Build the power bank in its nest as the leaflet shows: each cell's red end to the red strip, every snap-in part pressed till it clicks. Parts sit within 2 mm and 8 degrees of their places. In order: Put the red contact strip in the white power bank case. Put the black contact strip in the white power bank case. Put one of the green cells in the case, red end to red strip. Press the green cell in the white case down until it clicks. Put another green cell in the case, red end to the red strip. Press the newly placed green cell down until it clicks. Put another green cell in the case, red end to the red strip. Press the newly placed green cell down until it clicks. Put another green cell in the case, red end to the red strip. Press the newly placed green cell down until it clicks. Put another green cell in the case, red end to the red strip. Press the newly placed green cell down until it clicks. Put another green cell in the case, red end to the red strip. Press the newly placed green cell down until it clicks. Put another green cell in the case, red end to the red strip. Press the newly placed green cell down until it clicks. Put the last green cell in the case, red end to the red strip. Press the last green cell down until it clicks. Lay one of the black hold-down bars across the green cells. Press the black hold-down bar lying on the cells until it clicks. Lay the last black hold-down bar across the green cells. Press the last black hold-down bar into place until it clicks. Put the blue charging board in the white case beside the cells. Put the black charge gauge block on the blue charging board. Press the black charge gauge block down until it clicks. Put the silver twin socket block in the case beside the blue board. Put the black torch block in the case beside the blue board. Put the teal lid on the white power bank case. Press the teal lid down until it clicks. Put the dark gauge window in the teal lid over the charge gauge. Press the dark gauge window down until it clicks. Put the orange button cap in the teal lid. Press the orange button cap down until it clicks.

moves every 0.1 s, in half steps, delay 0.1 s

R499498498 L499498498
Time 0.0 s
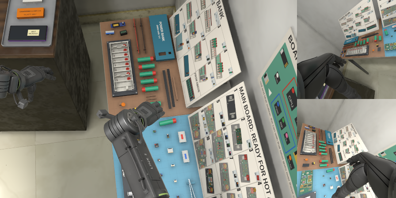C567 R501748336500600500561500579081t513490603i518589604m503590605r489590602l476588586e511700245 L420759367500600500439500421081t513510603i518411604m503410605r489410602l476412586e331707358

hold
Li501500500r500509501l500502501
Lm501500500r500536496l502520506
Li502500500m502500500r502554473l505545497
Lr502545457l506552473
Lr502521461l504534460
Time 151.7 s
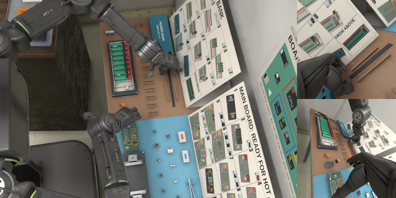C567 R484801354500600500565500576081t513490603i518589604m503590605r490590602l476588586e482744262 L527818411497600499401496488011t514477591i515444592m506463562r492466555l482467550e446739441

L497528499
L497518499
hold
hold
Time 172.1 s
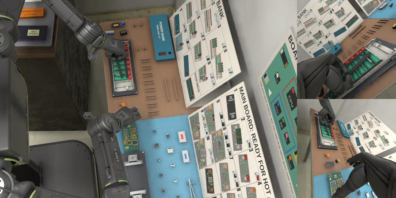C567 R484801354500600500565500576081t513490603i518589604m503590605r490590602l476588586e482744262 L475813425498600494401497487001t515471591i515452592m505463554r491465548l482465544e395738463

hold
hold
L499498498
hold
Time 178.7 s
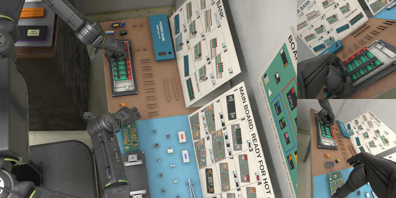C567 R484801354500600500565500576081t513490603i518589604m503590605r490590602l476588586e482744262 L474814424497599489403495478008t514475591i515446592m505464562r492466555l482467550e395738462

L496492491523500493500
L497496493522500494500
hold
hold
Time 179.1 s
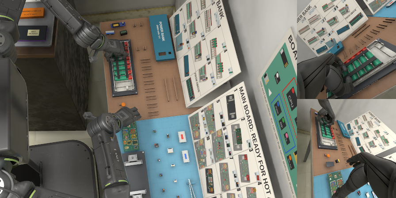C567 R484801354500600500565500576081t513490603i518589604m503590605r490590602l476588586e482744262 L474813424499600497403499478008t514475591i515446592m505464562r492466555l482467550e396738462

hold
L499498498502500499500
Lt500498500i500503500
L498498496t500495500i500505500
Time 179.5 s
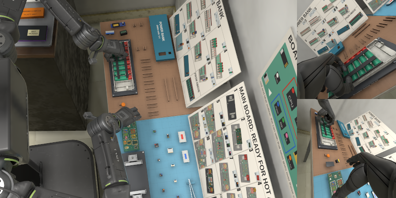C567 R484801354500600500565500576081t513490603i518589604m503590605r490590602l476588586e482744262 L474813424500600500403500478008t514475591i515446592m505464562r492466555l482467550e397739462

Lt500496500i500505500
Li500505500
Lt500498500i501505500
Lt500498500i501505500
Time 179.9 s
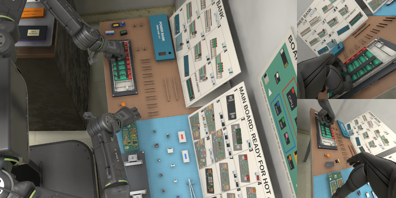C567 R484801354500600500565500576081t513490603i518589604m503590605r490590602l476588586e482744262 L474813424500600500403500478001t514471591i515451592m505464562r492466555l482467550e397739462

Lt500497499i501505499
Lt500496499
Lt500496500
L499504498t500496500
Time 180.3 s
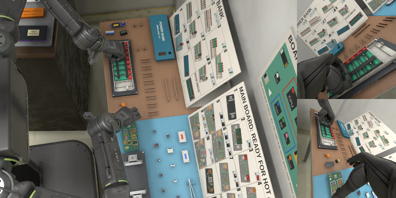C567 R484801354500600500565500576081t513490603i518589604m503590605r490590602l476588586e482744262 L474813424500600500403500478000t514468590i516457592m505464562r492466555l482467550e397739462

L499510498t500496500i500501500
L497516499t500499499i500502499
L497520499t501498498i501504498m500500498r500500498l500500498
L497522499t501497498i501505498
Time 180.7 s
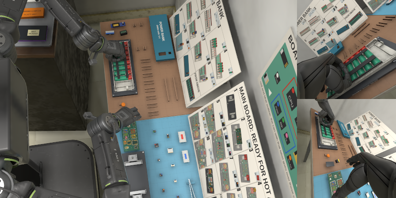C567 R484801354500600500565500576081t513490603i518589604m503590605r490590602l476588586e482744262 L474814424501600500402501478000t514466591i516456592m505464562r492466555l482467550e398739462

L496526497t501494497i501506497m500500497r500500498
L496526497i500507498m500500497r500500498l501500498
Lr500500498
Li500506499m500500497r500500498l501499498
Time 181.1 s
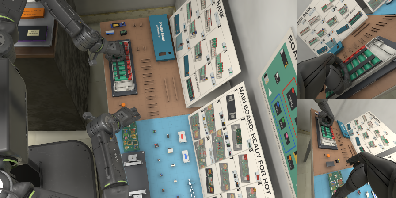C567 R483801354500600501565499576081t513490603i518589604m503590605r490590602l476588586e482744262 L474815424501600500403501478000t514466588i518458589m505463559r492466553l482467548e398739462

Lr500500498l500500498
hold
Li498503500m500500498r500500498l500500498
L496518497
